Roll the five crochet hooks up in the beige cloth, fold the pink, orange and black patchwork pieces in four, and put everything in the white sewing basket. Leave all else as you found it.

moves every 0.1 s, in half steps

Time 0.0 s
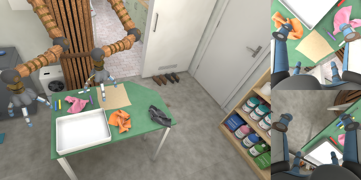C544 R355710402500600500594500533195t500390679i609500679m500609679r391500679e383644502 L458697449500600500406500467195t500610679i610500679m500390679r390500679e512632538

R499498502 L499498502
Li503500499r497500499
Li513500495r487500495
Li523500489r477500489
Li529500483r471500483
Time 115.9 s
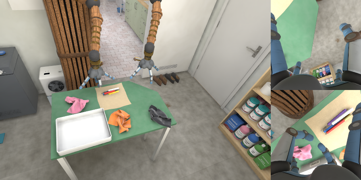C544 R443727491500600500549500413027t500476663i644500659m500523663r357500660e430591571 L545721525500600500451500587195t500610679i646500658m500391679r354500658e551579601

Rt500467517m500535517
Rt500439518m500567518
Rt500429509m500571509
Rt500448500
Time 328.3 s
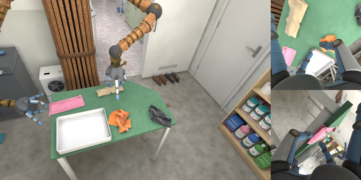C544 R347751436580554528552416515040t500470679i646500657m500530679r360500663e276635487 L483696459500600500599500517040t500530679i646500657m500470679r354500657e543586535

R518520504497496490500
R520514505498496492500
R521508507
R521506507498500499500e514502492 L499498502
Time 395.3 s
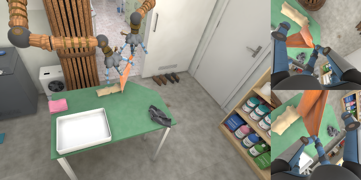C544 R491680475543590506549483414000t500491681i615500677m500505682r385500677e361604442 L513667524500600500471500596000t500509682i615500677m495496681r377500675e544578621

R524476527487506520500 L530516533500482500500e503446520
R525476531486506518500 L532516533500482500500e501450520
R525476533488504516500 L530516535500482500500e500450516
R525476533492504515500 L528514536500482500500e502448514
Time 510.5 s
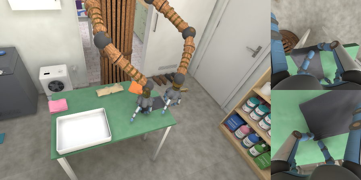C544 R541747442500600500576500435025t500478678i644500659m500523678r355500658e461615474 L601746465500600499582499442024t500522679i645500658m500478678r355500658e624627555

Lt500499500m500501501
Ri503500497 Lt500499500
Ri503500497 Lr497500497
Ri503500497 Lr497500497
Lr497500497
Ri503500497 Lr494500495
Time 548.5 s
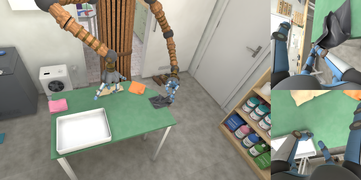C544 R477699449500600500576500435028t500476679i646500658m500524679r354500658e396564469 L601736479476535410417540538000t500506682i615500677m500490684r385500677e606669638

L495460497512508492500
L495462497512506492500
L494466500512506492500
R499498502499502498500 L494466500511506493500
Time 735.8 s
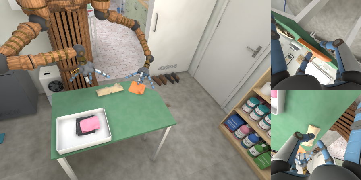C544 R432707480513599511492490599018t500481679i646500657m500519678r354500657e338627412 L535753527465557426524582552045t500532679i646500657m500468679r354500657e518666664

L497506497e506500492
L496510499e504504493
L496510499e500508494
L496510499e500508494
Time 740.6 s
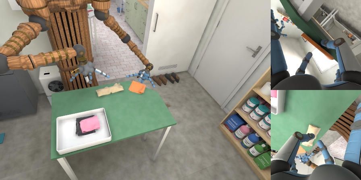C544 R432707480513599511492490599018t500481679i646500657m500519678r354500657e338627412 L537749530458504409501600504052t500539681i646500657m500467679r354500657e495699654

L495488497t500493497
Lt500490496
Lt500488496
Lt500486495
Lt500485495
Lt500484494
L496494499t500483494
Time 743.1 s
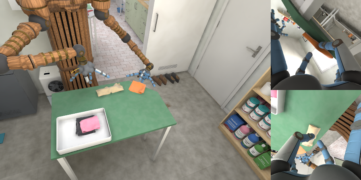C544 R432707480513599511492490599018t500481679i646500657m500519678r354500657e338627412 L537749531458503409501600503041t500528677i646500657m500467679r354500657e495698654

Lt500505502
hold
hold
L498502501505500497500
L498506499511500495500
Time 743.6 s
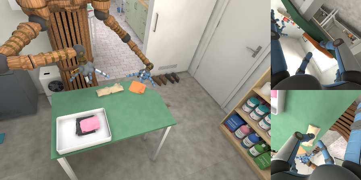C544 R432707480514599511492490599018t500481679i646500657m500519678r354500657e338627412 L537749531458505409502600505046t500532679i646500657m500467679r354500657e495698654

L495508497518500491500
L495512495524500489500
L495510495526500489500e529460523
L492508494524500487500e533456522
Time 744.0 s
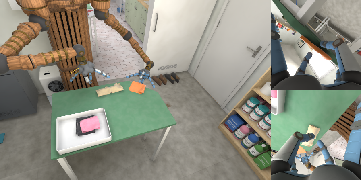C544 R432707480514599511492490599018t500481679i646500657m500519678r354500657e338627412 L537752530459522412509597521046t500532679i646500657m500467679r354500657e499691659

L492506492524500487500
L493504489520500490500
L493504489513500494500
L494508491
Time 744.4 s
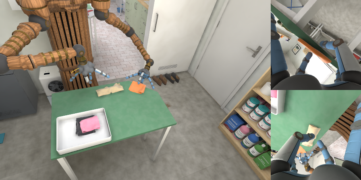C544 R432707480513599511492490599018t500481679i646500657m500519678r354500657e338627412 L536755528461537416515593534046t500532679i646500657m500467679r354500657e505684662

L494510493
L495508497
L498506499
L498504501
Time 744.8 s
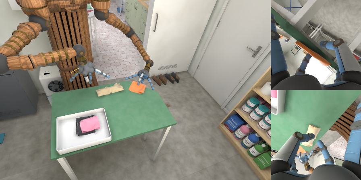C544 R432707480514599511492490599018t500481679i646500657m500519678r354500657e338627412 L535757527461538416515593534046t500532679i646500657m500467679r354500657e505685661

hold
hold
L499498502
L499498504
L500498506
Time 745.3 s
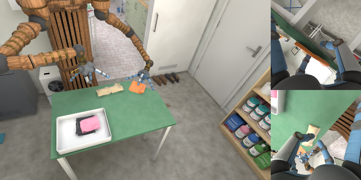C544 R432707480514599511492490599018t500481679i646500657m500519678r354500657e338627412 L536757528461538416515593534046t500532679i646500657m500467679r354500657e505685661

L502498506
L502498506
L500498506
L500498506
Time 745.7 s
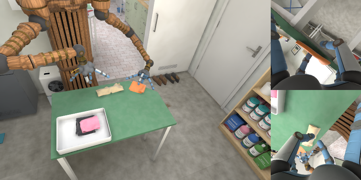C544 R432707480514599511492490599018t500481679i646500657m500519678r354500657e338627412 L536757529461538416515593534046t500532679i646500657m500467679r354500657e504685661

L500498506
L501496504
L501492502
L499488502
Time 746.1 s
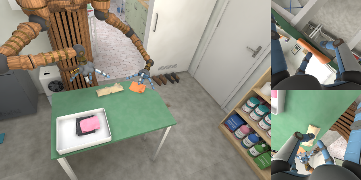C544 R432707480514599511492490599018t500481679i646500657m500519678r354500657e338627412 L537757530461538416515593534046t500532679i646500657m500467679r354500657e504685662

L497488503498500501500e504496501
L499490502487500506500e489518490
L499494502476500511500
L498496501470500512500
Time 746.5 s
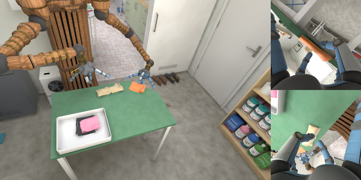C544 R432707480514599511492490599018t500481679i646500657m500519678r354500657e338627412 L537755530460528413512596526046t500532679i646500657m500467679r354500657e501689660

L496498499471500514500
L498496501473500514500
L499494502476500511500
L499494502485500506500
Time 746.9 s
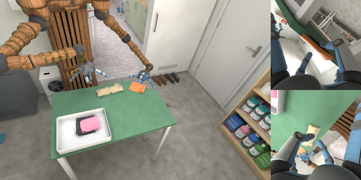C544 R432707480514599511492490599018t500481679i646500657m500519678r354500657e338627412 L537754530458508409503600508046t500532679i646500657m500467679r354500657e495699652

L498496501
hold
hold
L499498502495500503500e506502492
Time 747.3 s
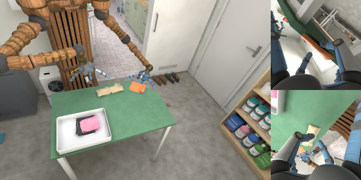C544 R432707480514599511492490599018t500481679i646500657m500519678r354500657e338627412 L537753530458503409501600503046t500532679i646500657m500467679r354500657e495700651

L499496504489500505500
L499494504489500505500
L499492502493500504500
L499490504496500501500
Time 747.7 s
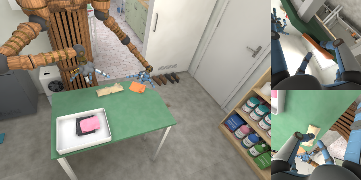C544 R432707480513599511492490599018t500481679i646500657m500519678r354500657e338627412 L537752531458496409498600497046t500532679i646500657m500467679r354500657e494702649

L499488504
L501486504
L499486502
L498486499
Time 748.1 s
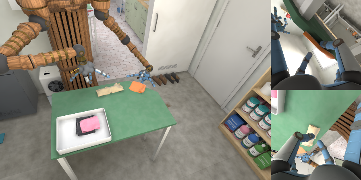C544 R432707480514599511492490599018t500481679i646500657m500519678r354500657e338627412 L538750532458495409498600496046t500532679i646500657m500467679r354500657e494702650

L495488497
L495490497
L497492497
hold
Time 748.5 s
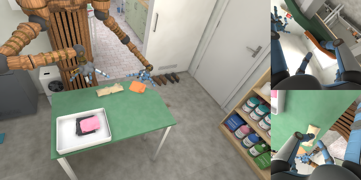C544 R432707480514599511492490599018t500481679i646500657m500519678r354500657e338627412 L537748531458495409498600496046t500532679i646500657m500467679r354500657e494701651

hold
hold
L496500501t500494500m500505500
L496504501
L498504501t500494500m500505500
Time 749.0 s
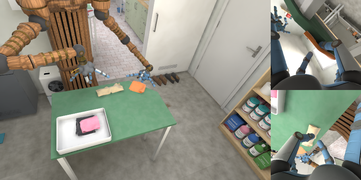C544 R432707480514599511492490599018t500481679i646500657m500519678r354500657e338627412 L537749531458495409498600496037t500527679i646500657m500471679r354500657e494702650

L498504501t500494500m500505500
L498504501t500494500m500505500
L498504501t500494500m500505500
L498504501t500494500m500505500
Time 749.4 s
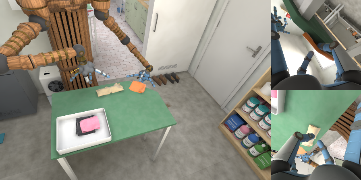C544 R432707480514599511492490599018t500481679i646500657m500519678r354500657e338627412 L538750531458495409498600496025t500521679i646500657m500476679r354500657e494702650

L496504501t500494500m500505500
L496504501t500494500m500506500
L498504501t500494500m500506500e509498494
L498504501t500494499m500506499e509498494
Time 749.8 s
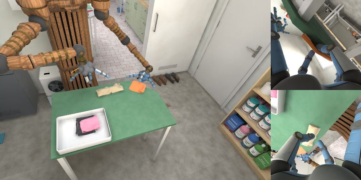C544 R432707480514599511492490599018t500481679i646500657m500519678r354500657e338627412 L537751531458495409498600496011t500513680i646500657m500482679r354500657e494702649

L498506501t500494499m500506499e507500494
L498506501t500494500m500506500
L499504502t500495500m500505500
L497502503t500495500m500505500
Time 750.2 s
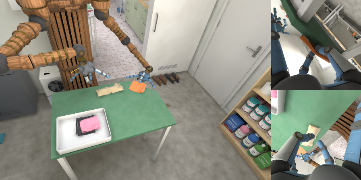C544 R432707480514599511492490599018t500481679i646500657m500519678r354500657e338627412 L538753531458495409498600496001t500508680i646500657m500487680r354500657e495702648

L496502501t500494500m500507499
L498502501t500494500m500508500
L498502501m500509500
Lt500488495i498500502m500515492r502500502
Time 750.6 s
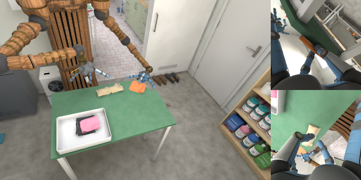C544 R432707480514599511492490599018t500481679i646500657m500519678r354500657e338627412 L537754532458495409498600496000t500508683i646500657m500488684r354500657e494703648

Lt500481490i493500506m500524484r506500505
Lt500476487m500529479r508500506
Li492500506r508500506
Li492500506r508500506
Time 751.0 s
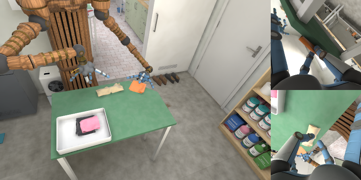C544 R432707480514599511492490599018t500481679i646500657m500519678r354500657e338627412 L537754531458495409498600496000t500504681i638500664m500486683r362500664e494703648

Li492500506r508500505
Li492500505r508500505
Li492500505r508500505
Li492500505r507500504
